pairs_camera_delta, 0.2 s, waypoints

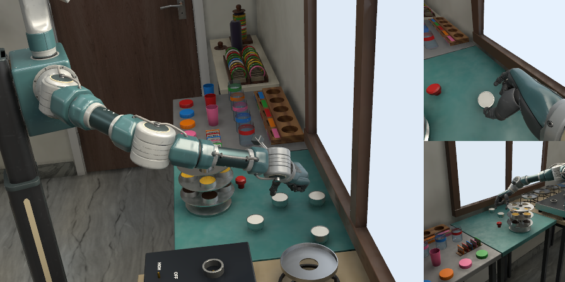R 208 135 1620, -18 63 76, 82 -33 46, 40, tips 15 9 124, 15 84 125, 7 43 74, -10 40 66, -22 39 60. Base. Camera 1745, -9 -89 -46

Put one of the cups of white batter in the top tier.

position x=-3 y=+17 z=+16 rotation rx=+0.0 ry=-0.1 rz=+0.1 grip=-1 thumb thumb_x=+0 thumb_y=+0 thumb_z=+0 index index_x=+0 index_y=+0 index_z=+0 middle middle_x=+0 middle_y=+0 middle_z=+0 ring ring_x=+0 ring_y=+0 ring_z=+0 little little_x=+0 little_y=+0 little_z=+0
